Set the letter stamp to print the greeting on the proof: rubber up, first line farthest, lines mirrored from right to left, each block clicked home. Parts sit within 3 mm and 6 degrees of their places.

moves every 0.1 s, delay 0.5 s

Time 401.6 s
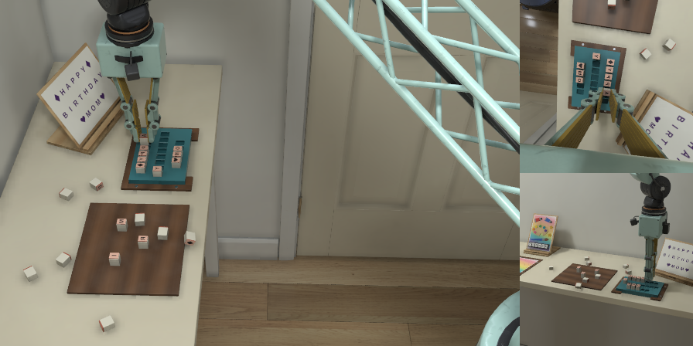C545 R439744532500600500400500501017e496578468

R500501499
R501501498
R501502499
R500502500
R499503501
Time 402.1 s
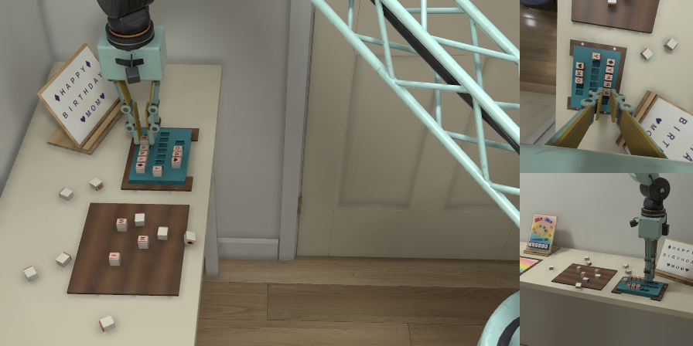C545 R439745531500600500400500501017e496579468

R499504500
hold
R500501498
R501500499
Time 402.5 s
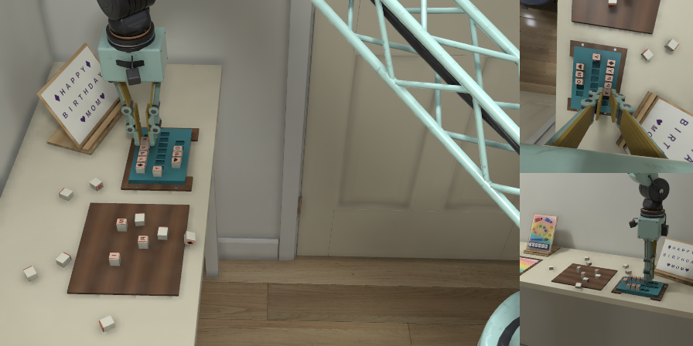C545 R440746531500600500400500501017e496579468

R502501500
R501502501500500500500
R500505500
R499509500
